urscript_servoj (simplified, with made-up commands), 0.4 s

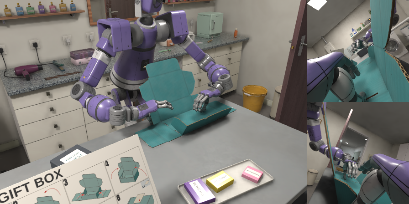R joints 24 42 -8 99 123 -70 -71, 383 -148 905, -4 73 -68, 31 66 69, 96, tips 16 -13 123, 21 106 124, 4 107 125, -13 107 122. L joints 40 43 -32 98 113 -57 -79, 418 76 867, 7 -57 -82, -8 82 -57, 44, tips 16 -21 120, 21 -80 125, 4 -80 125, -12 -81 122. Torso joints 447. Base. Camera 1214 -752 1467, -74 51 -44, 58 82 -3
right: servoj([0.4191, 0.7382, -0.1361, 1.7218, 2.1536, -1.2242, -1.2450])
right: rq_move(0)
right: set_thumb([0.016, -0.013, 0.123])
right: set_index([0.021, 0.106, 0.124])
right: set_middle([0.004, 0.107, 0.125])
right: set_ring([-0.013, 0.107, 0.122])
left: servoj([0.7045, 0.7497, -0.5572, 1.7149, 1.9723, -0.9950, -1.3706])
left: rq_move(138)
left: set_thumb([0.016, -0.021, 0.120])
left: set_index([0.021, -0.080, 0.125])
left: set_middle([0.004, -0.080, 0.125])
left: set_ring([-0.012, -0.081, 0.122])
set_torso([0.447])
set_base([0.000, 0.000, 0.0000])

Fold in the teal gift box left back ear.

right: servoj([0.6418, 0.6453, -0.2757, 1.6651, 2.0896, -1.2432, -1.1430])
right: set_thumb([0.015, -0.013, 0.123])
right: set_ring([-0.013, 0.107, 0.121])
left: servoj([0.6956, 0.7380, -0.5577, 1.6919, 1.9781, -1.0018, -1.3966])
left: rq_move(85)
left: set_thumb([0.017, -0.002, 0.122])
